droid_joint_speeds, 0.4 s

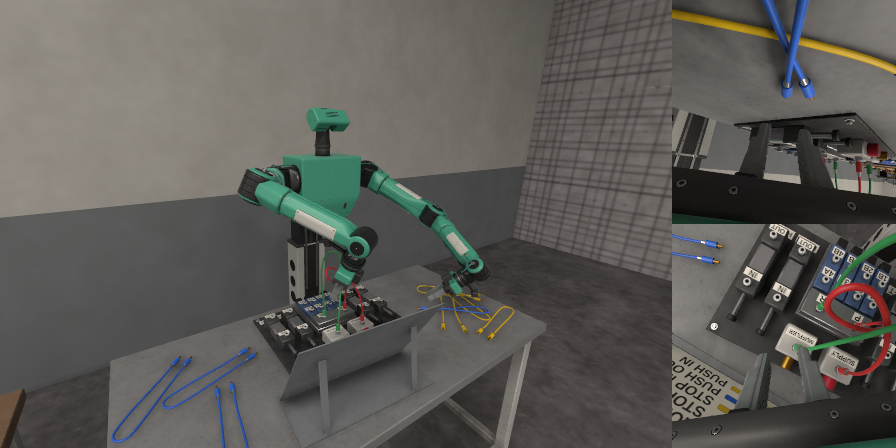R joints 100 33 -119 71 -65 95 -6, 632 -302 230, -44 -11 -89, -57 80 18, 28. L joints 62 24 -78 47 -64 96 -118, 623 164 73, -56 -54 -63, 69 -72 0, 28. Torso joints 791. Base. Camera 1347 -788 706, -79 53 -29, 56 83 1

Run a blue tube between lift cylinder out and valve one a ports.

[0.00, 0.00, 0.00, 0.00, 0.00, 0.00, 0.00, 0.74, -0.01, 0.18, -0.08, 0.51, -0.22, -0.37, 0.33, 0.64, 0.000, 0.000, 0.000, 0.000]
